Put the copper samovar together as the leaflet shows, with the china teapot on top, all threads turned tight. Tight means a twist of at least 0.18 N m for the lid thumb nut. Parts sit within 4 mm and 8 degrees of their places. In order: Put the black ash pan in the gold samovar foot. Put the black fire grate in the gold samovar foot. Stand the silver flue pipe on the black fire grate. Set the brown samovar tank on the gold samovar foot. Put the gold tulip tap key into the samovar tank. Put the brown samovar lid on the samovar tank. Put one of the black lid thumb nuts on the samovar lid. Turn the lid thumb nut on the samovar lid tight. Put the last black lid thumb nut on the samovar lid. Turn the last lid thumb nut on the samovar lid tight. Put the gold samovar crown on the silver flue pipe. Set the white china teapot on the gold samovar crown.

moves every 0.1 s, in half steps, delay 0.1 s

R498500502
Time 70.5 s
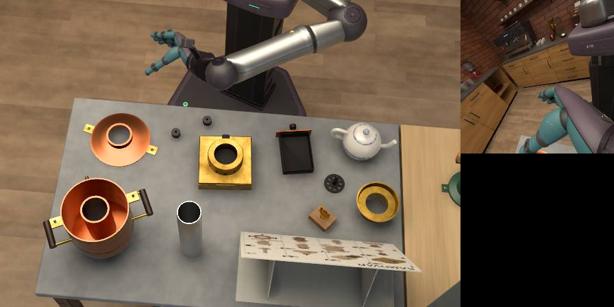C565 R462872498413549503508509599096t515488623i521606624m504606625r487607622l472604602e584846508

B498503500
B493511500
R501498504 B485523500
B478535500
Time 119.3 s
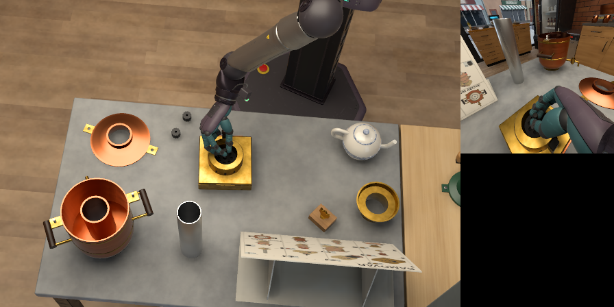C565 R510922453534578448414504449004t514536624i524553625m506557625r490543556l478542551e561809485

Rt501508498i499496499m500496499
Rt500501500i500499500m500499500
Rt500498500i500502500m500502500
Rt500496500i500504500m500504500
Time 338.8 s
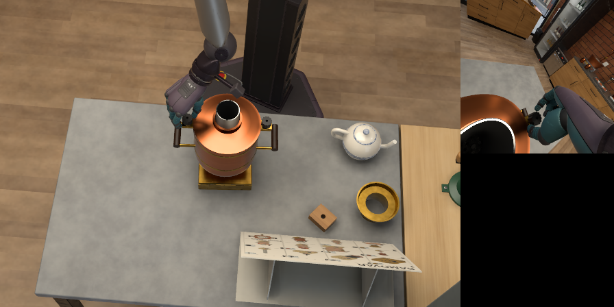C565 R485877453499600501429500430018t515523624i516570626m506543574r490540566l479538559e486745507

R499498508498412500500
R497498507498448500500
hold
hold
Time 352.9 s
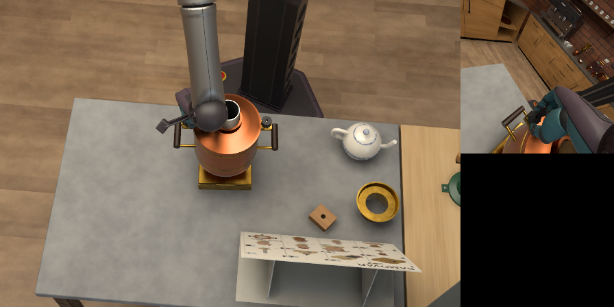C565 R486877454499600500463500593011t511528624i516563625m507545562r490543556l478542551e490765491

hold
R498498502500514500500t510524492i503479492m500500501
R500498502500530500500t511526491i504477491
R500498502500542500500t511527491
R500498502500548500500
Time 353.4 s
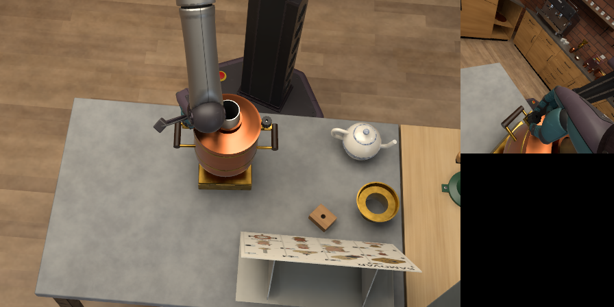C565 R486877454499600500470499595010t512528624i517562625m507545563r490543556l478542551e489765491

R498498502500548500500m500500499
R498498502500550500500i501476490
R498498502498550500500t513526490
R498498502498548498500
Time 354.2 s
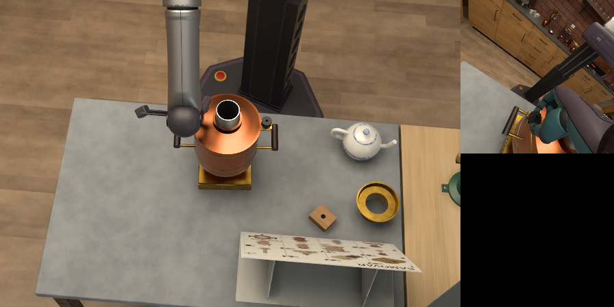C565 R486877453499600500512500599010t511529624i515563625m507545562r490543556l478542551e484770493

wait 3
Rt512520494i503483494
Rt504507499i500494499
Rt500499500i500501500
Rt500497500i499503500
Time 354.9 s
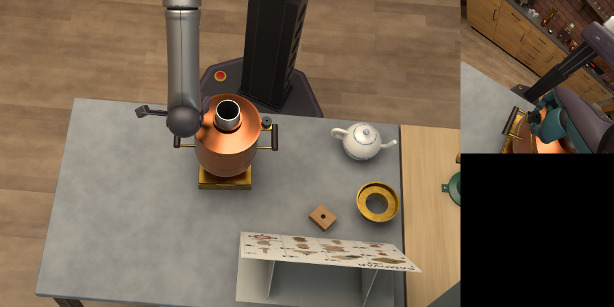C565 R486877453499600501512500599011t512529624i516563626m507545562r490543556l478542551e484770493

Rt500495500i500505500
Rt502494500i500506500m500499505r500498504l500499504
Rt503496500m500498507r500499503l500499503
Rt503499500m500499508r500498507l501498506
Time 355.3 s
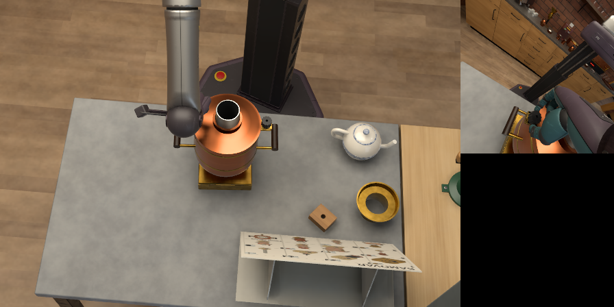C565 R486877453499600500513500599018t512524624i515568626m507545563r490543556l478541551e484770493

Rm500500506r500499504l500500503
Rm500500505r500500504l500500503
Rr500500502l500500502
Rr500500502
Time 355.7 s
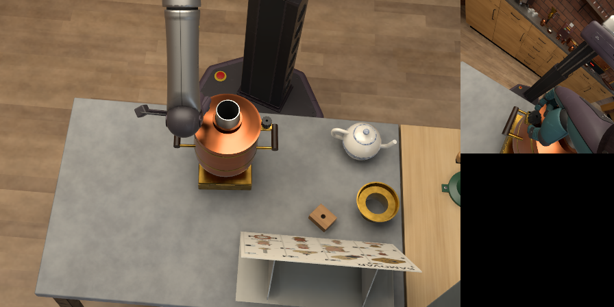C565 R486877453499600500513500599020t515523624i516571626m507543572r490541563l478540557e484770493

hold
Rr500500502l501500501
Rr500499501
Rr500499501
R496500499l500499501
R493500495
R494500489
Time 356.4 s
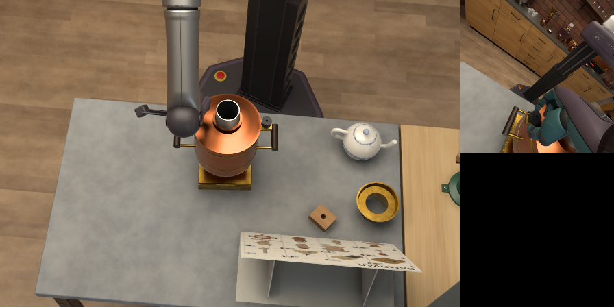C565 R486877453499600500513500599019t515523624i516571626m507543574r490540566l479539559e484770493

R496498487
hold
hold
R500498502i499498499
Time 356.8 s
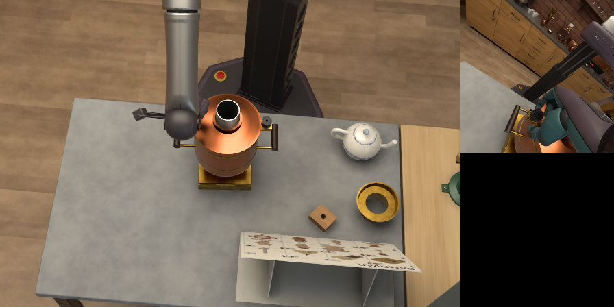C565 R485877452499600501513499599020t515523624i515573626m507543574r490540566l478539560e485771492

R501500508
R500500512i499496499
R500498514
Ri500497500
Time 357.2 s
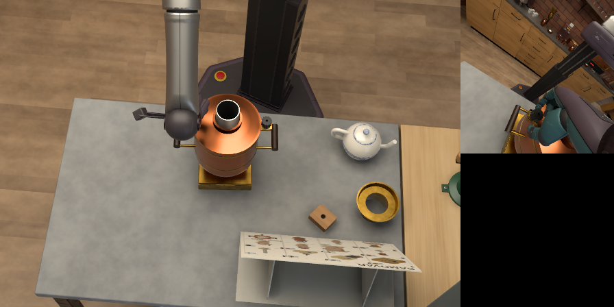C565 R485877452499600500513500599020t515523624i515572625m507543574r490540566l478539560e485771492

hold
Ri501500500
hold
Ri500501500
hold
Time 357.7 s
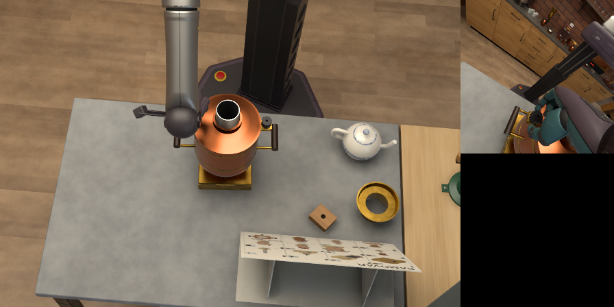C565 R485877453499600500513500599019t515523624i515570625m507543574r490540566l478539560e484770493

R500496502
R500482502
R500464502
R501432504
R501408504
R501390504
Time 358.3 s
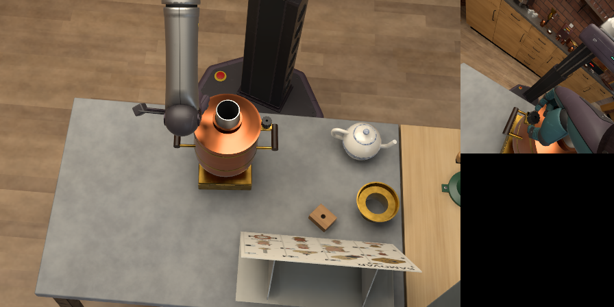C565 R485873453499600500513500599019t515523624i515570625m507543574r490540566l478539560e484767494

R500386502
R500402502
R500424502
R500452502
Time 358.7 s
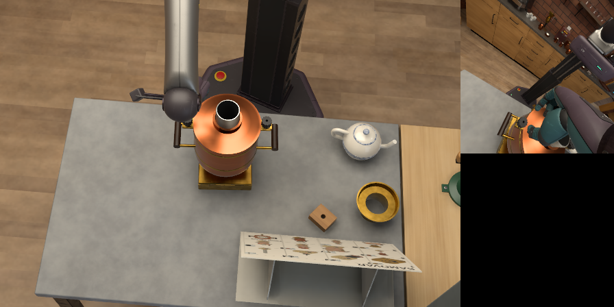C565 R485857453499600500513500599019t515523624i515570625m507543574r490540566l478539560e485757498

hold
hold
hold
hold
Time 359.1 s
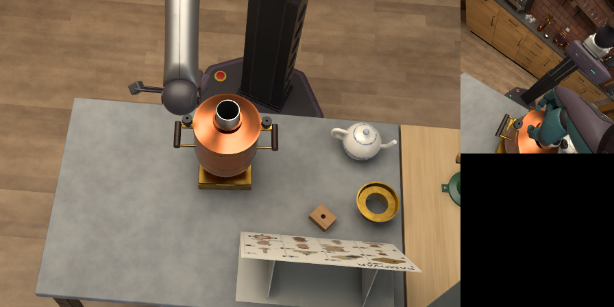C565 R485851453499600500513500599019t515523624i515570625m507543574r490540566l478539560e486754500

B500501500
B497509500
B491523500
B484538500
B480547500
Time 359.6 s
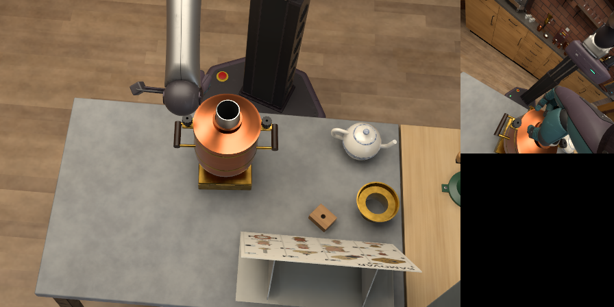C565 R487851453500600500513500599019t515523624i515570625m507543574r490540566l478539560e490754500

R511498502 B480550501
B482546501
B487534500
B493518500
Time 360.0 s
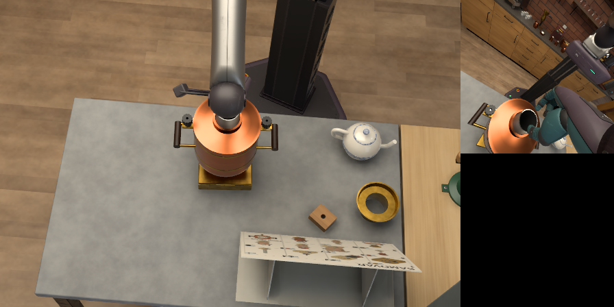C565 R511851451499600500513500599019t515523624i515570625m507543574r490540566l478539560e511754498

hold
hold
hold
hold
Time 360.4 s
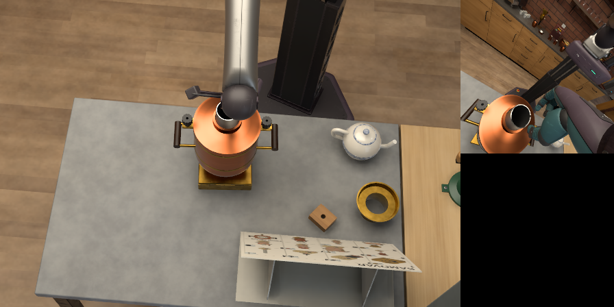C565 R514851451499600500513500599019t515523624i515570625m507543574r490540566l478539560e515754498

hold
hold
hold
hold
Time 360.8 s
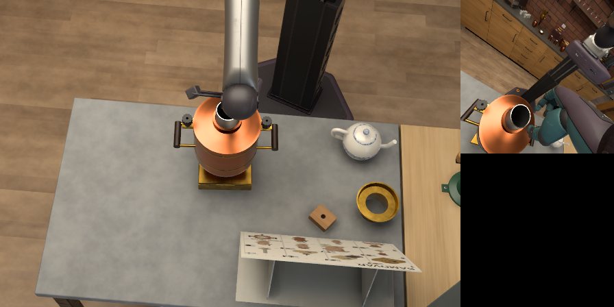C565 R515851451499600500513500599019t515523624i515570625m507543574r490540566l478539560e515754498

Ri500501501
Rt500495501i501508502m499500507
Rt500483502i502517502m498508528
Rt500472500i504525500m497534546
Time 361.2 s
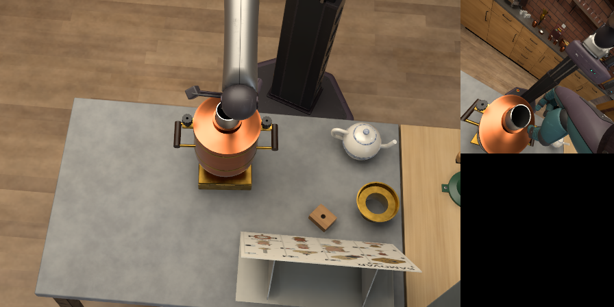C565 R515851451499600500513500599021t515522624i515573626m507543575r490540566l478539560e515754498

Rt501471498i506526498m499555542
Ri506518497m501549524
Ri505509498m503533505
Rt500497499m502515499
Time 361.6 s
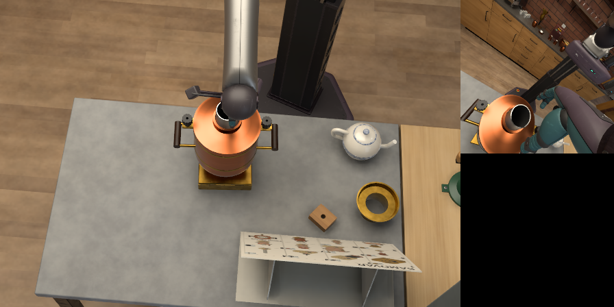C565 R515851451499600500513500599092t515490624i521603625m504592626r490540566l478539560e515754498

Rm501507499
R507502503498498500500t500507501i500492501m500491500
R527516501494496501500t500517501i500488501m500488500
R553530501488492500500i500487500m500488500
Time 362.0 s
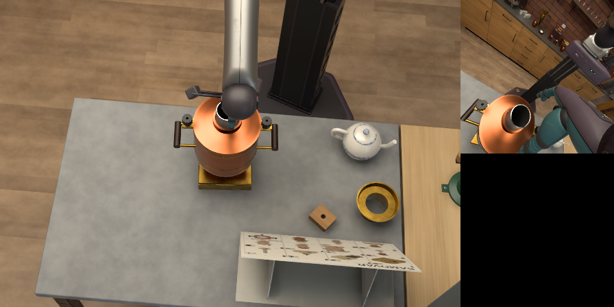C565 R515851451499600500513500599096t515489623i524603625m506604625r490540566l478539560e515754498

R585540499482488501500t499513500i500489500m500488500
R611546497476486500500t499514500i500488500m500488500
R631546495474484501500t500515500i500488500m500488500
R641546496471482499500t500513500i500489500m500488500
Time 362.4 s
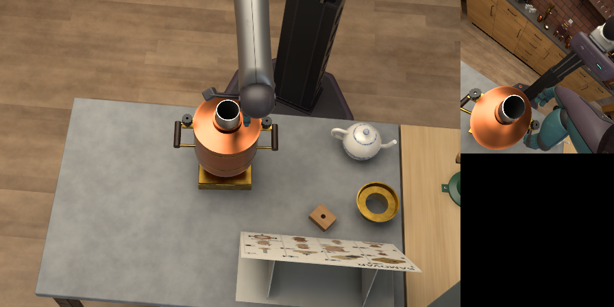C565 R525857450499600493508507599063t515508624i524587626m506586625r490540566l478539560e517753497

R645544495471482499500t500499500i500497500m500496500
R647546495471482499500t500506499i500497500m500496499r500500499l501500499
R648550497471482499500t500502500i500495500m500496500r500500501l501500500
R644556497471482497500m500495500
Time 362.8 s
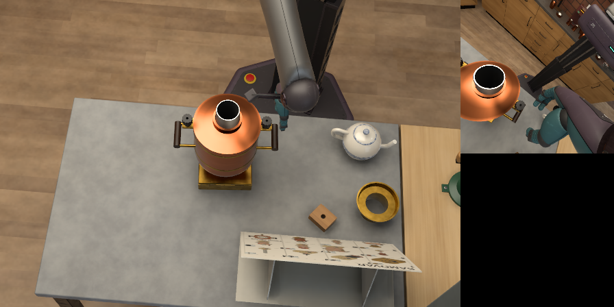C565 R547864448500598478499522598045t515517624i524578625m506577625r490540566l479539560e524751494

R640566498471482497500t500502500i500498500m500498500r500500501
R632576497471482495500t501514497i499494498m500494498r500500497l500501498
R623590497471482495500t500501500i500498500m500499500r500500499l500501500e574538447
R613600499472482493500i501500500e578546446
